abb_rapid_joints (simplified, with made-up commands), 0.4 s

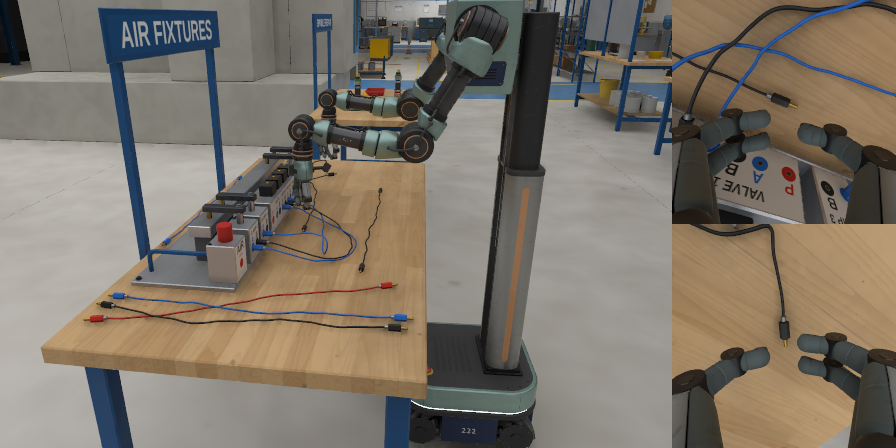R joints 24 18 73 17 -98 49, 539 -373 60, -1 1 -100, 58 -82 -1, 24, tips 0 -21 130, 12 19 131, -12 20 131. L joints 23 -3 79 -3 -101 -67, 542 213 63, 1 0 -100, -37 93 0, 23, tips 0 21 129, 12 -20 131, -12 -20 131. Torso joints 811. Base. Camera 280 1654 584, 11 -92 -37, -99 -11 -1
T_ROB_R: MoveAbsJ [24.1,17.9,72.9,16.9,-98.0,49.5], v10, fine, tool0;
T_ROB_R: g_MoveTo 23.6;
T_ROB_R: Set_thumb [0.0,-21.0,129.6];
T_ROB_R: Set_index [11.5,19.4,130.8];
T_ROB_R: Set_middle [-11.5,20.0,130.9];
T_ROB_L: MoveAbsJ [22.6,-3.3,79.0,-3.0,-100.7,-67.4], v10, fine, tool0;
T_ROB_L: g_MoveTo 23.1;
T_ROB_L: Set_thumb [0.0,20.6,129.3];
T_ROB_L: Set_index [11.5,-19.5,131.0];
T_ROB_L: Set_middle [-11.5,-19.7,131.0];
Set_torso [810.8];
Set_base [0.0,0.0,0.0];

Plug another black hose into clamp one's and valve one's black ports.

T_ROB_R: MoveAbsJ [24.0,17.8,73.0,16.7,-97.8,49.5], v10, fine, tool0;
T_ROB_R: g_MoveTo 23.8;
T_ROB_R: Set_index [11.5,19.3,130.9];
T_ROB_R: Set_middle [-11.5,20.0,131.0];
T_ROB_L: MoveAbsJ [22.5,-4.7,79.7,-4.7,-100.9,-42.4], v30, fine, tool0;
T_ROB_L: g_MoveTo 23.0;
T_ROB_L: Set_thumb [0.0,20.7,129.3];
T_ROB_L: Set_index [11.5,-20.3,130.7];
T_ROB_L: Set_middle [-11.5,-20.1,130.9];
Set_base [0.0,0.1,0.0];
